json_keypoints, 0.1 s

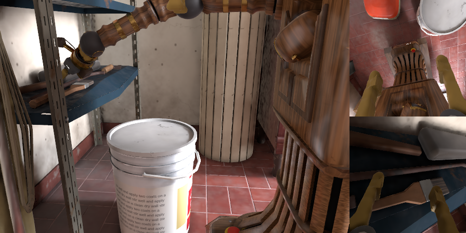R 761 -353 557, 66 -48 -58, -47 -86 18, 86. L 359 -64 767, 0 0 -100, 0 -100 0, 100. Camera 307 524 729, 10 -94 -32, -99 -10 0
{"right": {"points": [682.3, -296.0, 626.7, 786.1, -307.7, 547.5, 736.3, -398.8, 566.0]}, "left": {"points": [359.3, -63.8, 886.9, 359.2, -123.6, 766.8, 359.2, -3.6, 767.1]}}

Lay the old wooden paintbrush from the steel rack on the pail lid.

{"right": {"points": [685.0, -296.0, 610.0, 788.5, -307.9, 530.4, 737.9, -398.8, 548.2]}, "left": {"points": [359.1, -63.8, 886.9, 359.2, -123.6, 766.8, 359.2, -3.6, 767.1]}}
